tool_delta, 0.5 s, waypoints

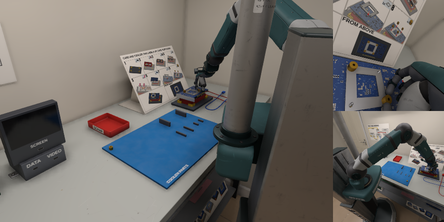R 187 413 1120, 0 100 0, -21 0 98, 6, tips 16 32 106, 22 62 108, 6 44 70. Base. Camera 478, 1 43 90, 100 -2 0

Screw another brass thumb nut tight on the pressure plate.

R500500500500500500494t498509499i502489498m500500499 B500500500
